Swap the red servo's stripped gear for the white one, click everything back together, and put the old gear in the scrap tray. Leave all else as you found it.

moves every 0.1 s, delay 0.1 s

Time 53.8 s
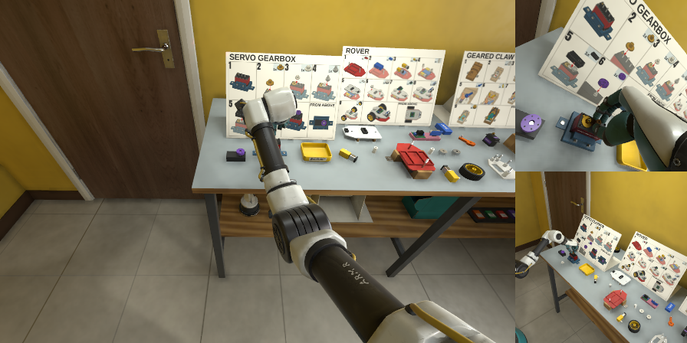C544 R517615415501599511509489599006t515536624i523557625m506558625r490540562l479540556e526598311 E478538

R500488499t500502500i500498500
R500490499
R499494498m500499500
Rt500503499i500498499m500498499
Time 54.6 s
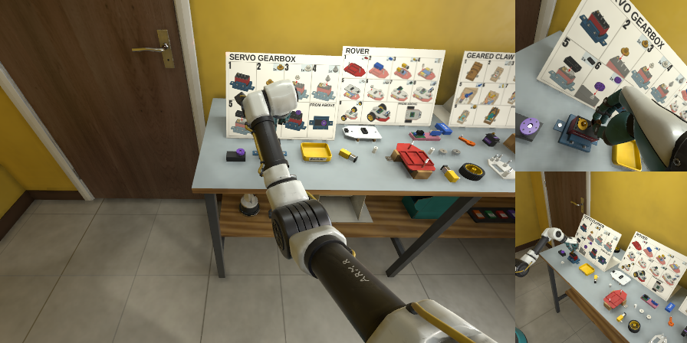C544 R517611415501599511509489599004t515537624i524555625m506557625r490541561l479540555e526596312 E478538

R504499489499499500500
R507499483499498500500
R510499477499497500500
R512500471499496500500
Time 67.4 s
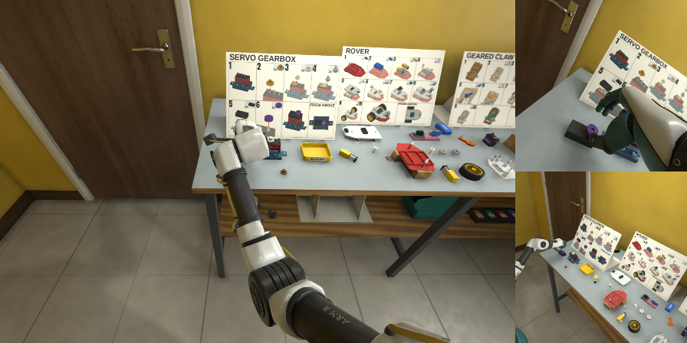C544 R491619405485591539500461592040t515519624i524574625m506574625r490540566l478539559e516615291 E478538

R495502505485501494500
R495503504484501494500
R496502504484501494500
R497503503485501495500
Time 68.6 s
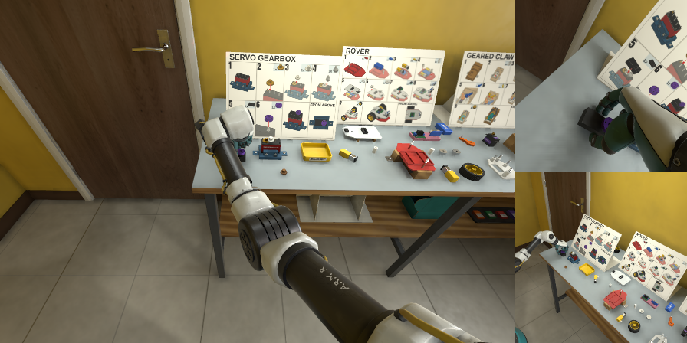C544 R488632407500600500499500600040t515519624i524574625m506574625r490540566l478539559e511595307 E478538

hold
Rt500505500i500495500m500495500
hold
Rt500505500i500495500m500495500
Rt500504500i500495500m500495500
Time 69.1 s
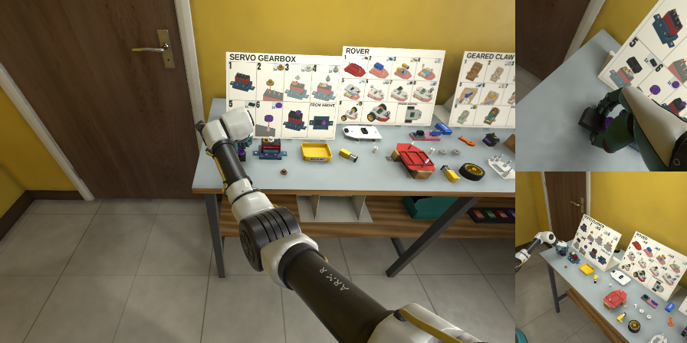C544 R488632407500600500499500600033t515523624i524570625m506571625r490540566l478539559e511596307 E478538

Rt500499500i500495500
Rt500502500i500499500m500499500
Rt501507498i499499499m500499499r500501498l501501499
Rt501513498i499498499m500498499r500500497l501500497
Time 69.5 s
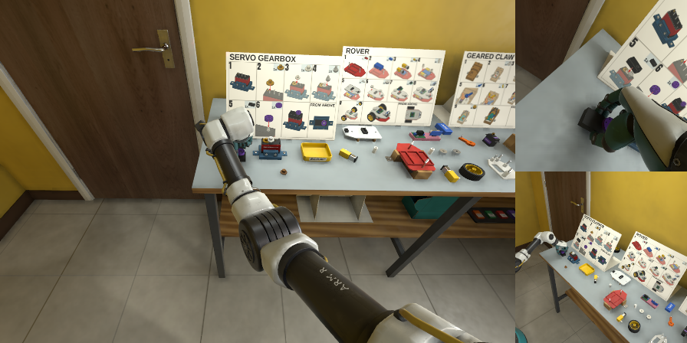C544 R488632407500600500499500600030t515522624i524567626m506568625r490540566l478539559e511596307 E478538

Ri499496499m500496499r500500497l501500497
Ri500494499m500494498r500500497l501500497
Rt501510498i500493499r500500497
Rr500500497l500500498
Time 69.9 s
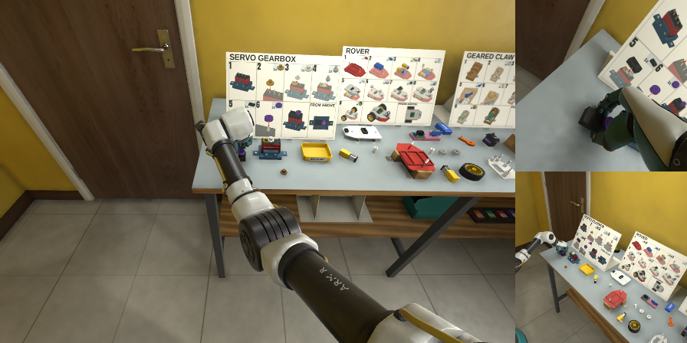C544 R488632407500600500499500600028t515526624i524568625m506569625r490540562l479539556e511596307 E478538

Rt501511497r500500497l500500498
R499496498
R500485498r500501497l500501498
R503473500
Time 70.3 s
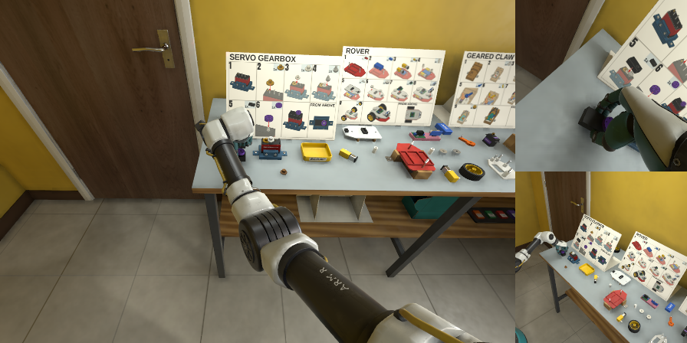C544 R488632407500600500499500600028t515525624i524568626m507568625r490540559l479539553e511596307 E478538

R514464503
R525461506
R537465509r499501499l500501499
R542474510
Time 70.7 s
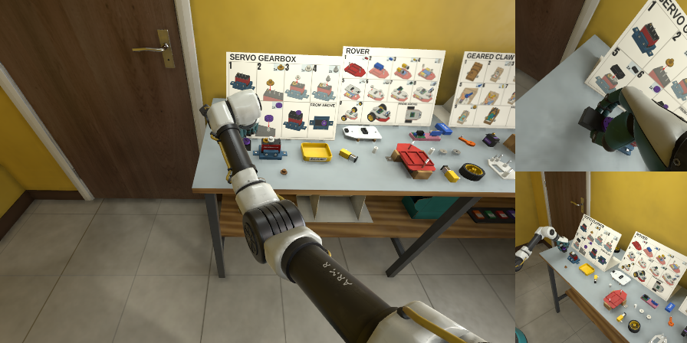C544 R494619409500600501499499600028t515525624i524568626m507568625r490541557l479540552e513593310 E478538

R541482510
R536487509r500502499l500501500
R526491506
R518496503
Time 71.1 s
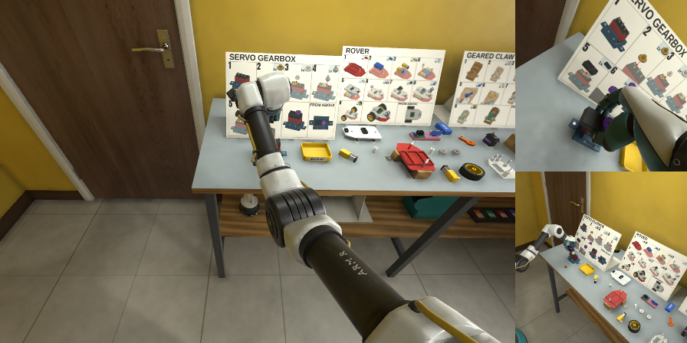C544 R511611414500600500499500600028t515525624i524568626m507568625r490542556l478541551e523590315 E478538

R511503501
R507507501
R503505500
hold
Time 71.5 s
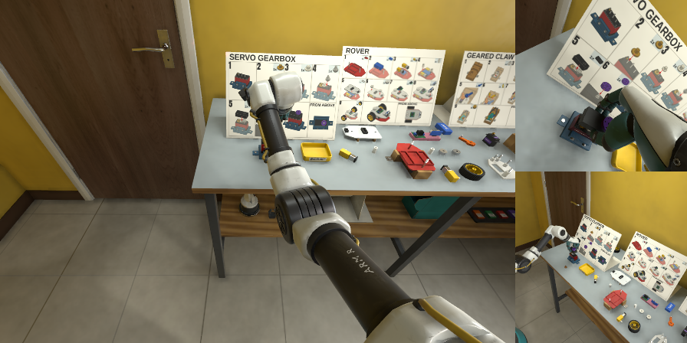C544 R517612416500600500499500600028t515525624i524568626m507568625r490543556l478542551e527590316 E478538

hold
hold
hold
hold
R499499497500501500500
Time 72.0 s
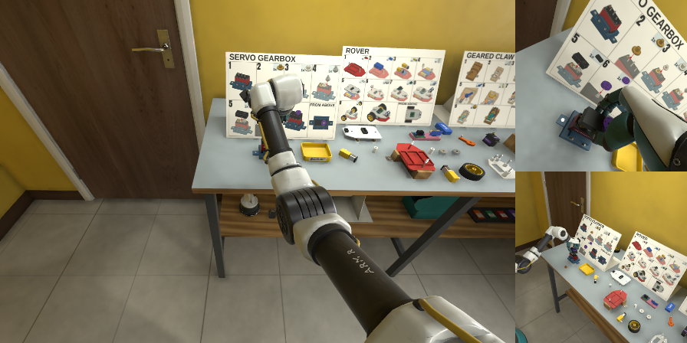C544 R517613416500600500499500600028t515525624i524568626m507568625r490543556l478542551e527590316 E478538

hold
R499500497
R499501498
R500502499
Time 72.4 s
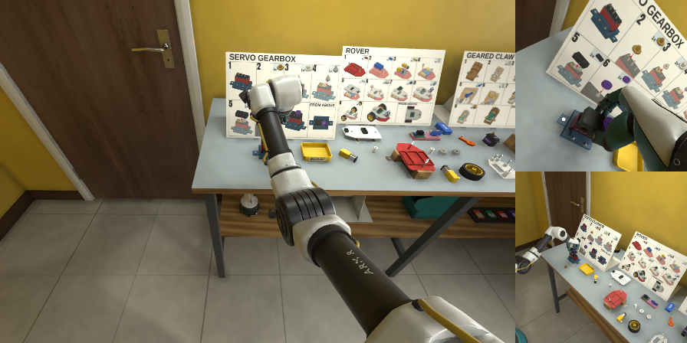C544 R517614415500600500500500600028t515525624i524568626m507568625r490543556l478542551e527591316 E478538

R501501499
R501501499
R500501499501500500500
R499502498
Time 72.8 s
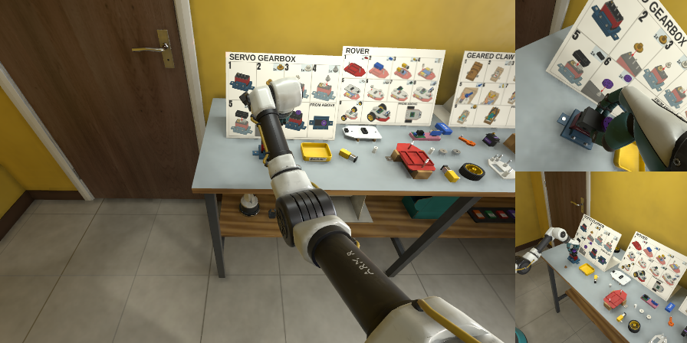C544 R517615415500600500500500600028t515525624i524568626m507568625r490543556l478542551e527591315 E478538

R500502498
hold
hold
hold
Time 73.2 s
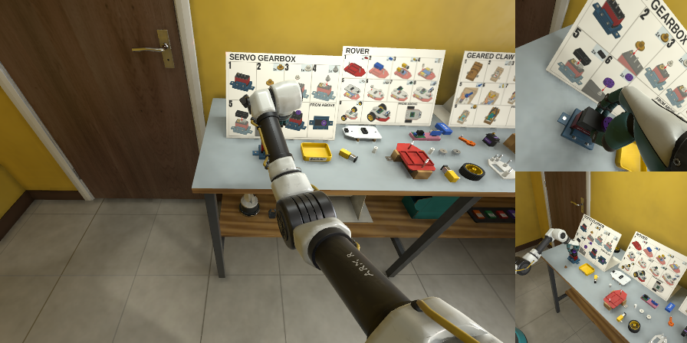C544 R518616415500600501500499600028t515525624i524568626m507568625r490543556l478542551e527592315 E478538

R499498499
R499498499501500499500
R499499498
R500500498
R500501499
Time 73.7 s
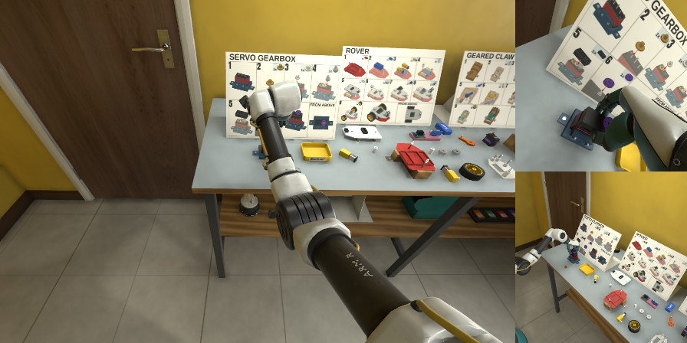C544 R517617415501600502500498600028t515525624i524568626m507568625r490543556l478542551e527593315 E478538

R500502499
hold
hold
hold
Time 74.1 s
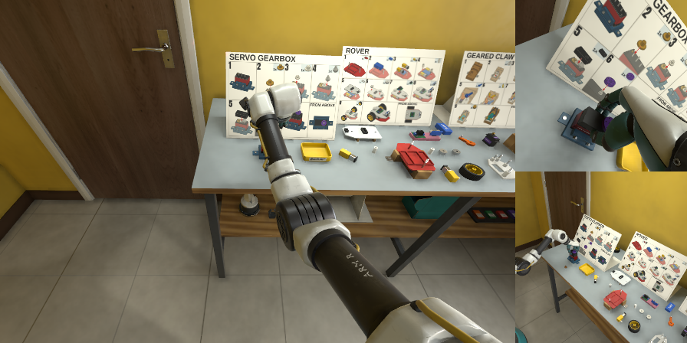C544 R518618416501600502500498600028t515525624i524568626m507568625r490543556l478542551e527593314 E478538

R499499498t502519495i498489497m499490497r500500501l501499501
Rt504531489i497484494m499485494
R499502498t504534487i497482494m499484494
R500504498t504534487i498482494m499483494r500500499l500500499
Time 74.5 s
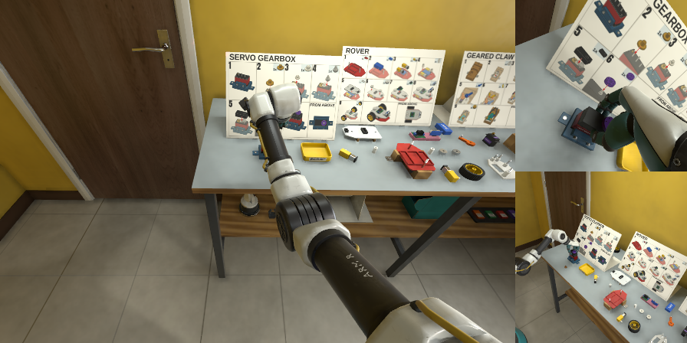C544 R517618416501600502500498600026t515526624i523567625m506567625r490543557l478541552e527593314 E478538

R500507498
R500511498l500501499
R500513498m500484493
R500516498
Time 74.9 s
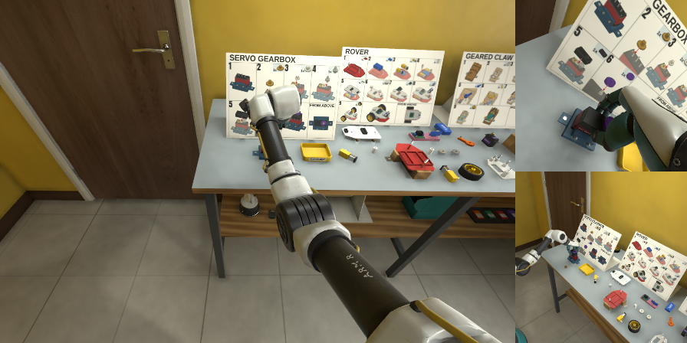C544 R517619417501600503500497600026t515526624i524567625m506567625r490543556l478542551e527594315 E478538

hold
R500514498
R500510498
R500505498
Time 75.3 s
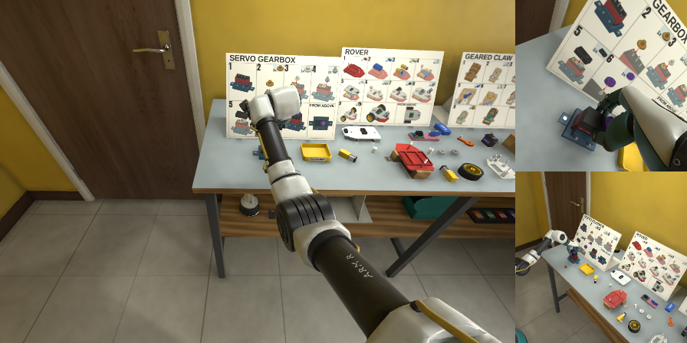C544 R517619417500600503500497600026t515526624i524567625m506567625r490543556l478542551e527593316 E478538

R500501498
R500498498
R500496498
R499495498
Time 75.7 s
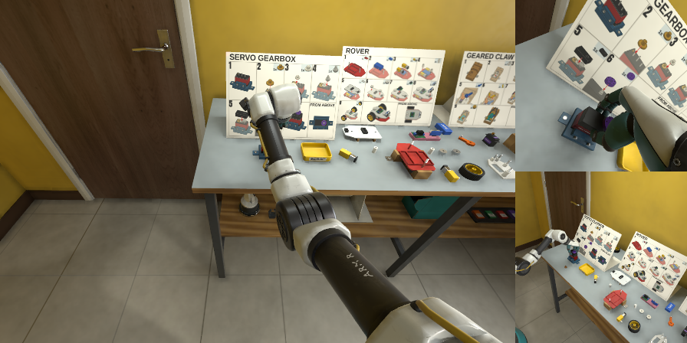C544 R518618416501600501500499600026t515526624i524567625m506567625r490543556l478542551e527593315 E478538

hold
R500495498
hold
hold
Rt501518495i499491498m499491497
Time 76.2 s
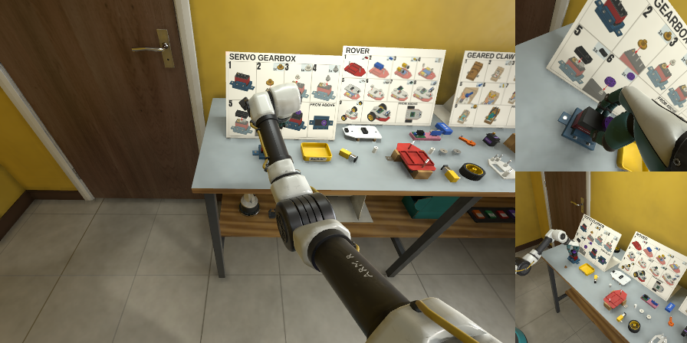C544 R518618415501600501500499600026t515526624i524567625m506567625r490543556l478542551e527593314 E478538

Rt500499500i500499500m500499500
Rt500498500i500502500m500502500
Rt500496500i500504500m500504500
Rt500493500i500507500m500507500r500499502l500499501
Rt500495500m500506500r500497503l501497503
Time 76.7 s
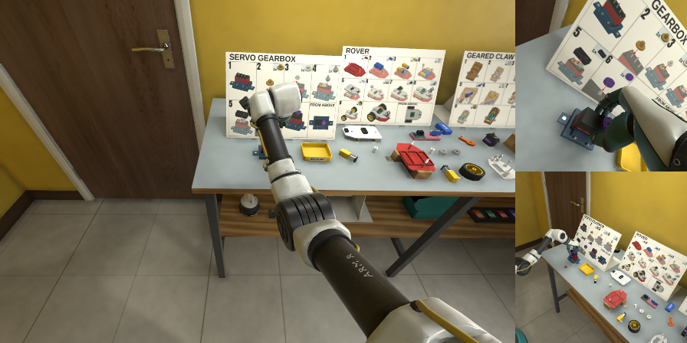C544 R518617415501600502500498600033t515522624i524571626m506571626r490543556l478542551e527593314 E478538

Ri500502500m500502500r500498506l500499504
Rt500501500r500499504l500499503
Rt500501500l501499505
Rr500500502
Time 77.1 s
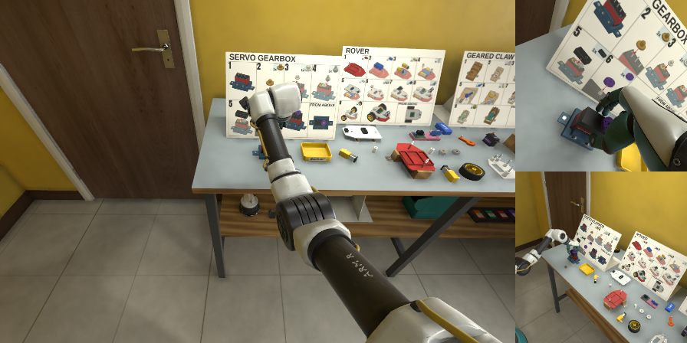C544 R518617415501600502500498600041t515519624i524574626m506574626r490540561l478540555e527593314 E478538

Rl501500504
Rr500500502l500500502
Rr500500502
R499492498r500500502
R499480498r500500502
